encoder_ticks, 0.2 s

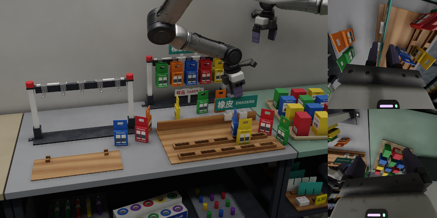R joints 20 49 -38 106 51 -91 32, 430 -329 1155, 0 1 -100, 7 -100 -1, 94. L joints 44 13 -110 93 41 -55 -6, 256 -49 998, -6 -25 -97, -97 24 0, 24. Torso joints 720. Base. Camera -835 868 1583, 80 -42 -43, -46 -89 0
2279,2605,1619,3254,2626,1017,2414,94,2548,2195,795,3106,2516,1427,1978,24,720,0,0,2048

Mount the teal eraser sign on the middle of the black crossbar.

2279,2605,1619,3255,2626,1017,2414,94,2532,2186,791,3066,2513,1451,1963,24,720,0,0,2048
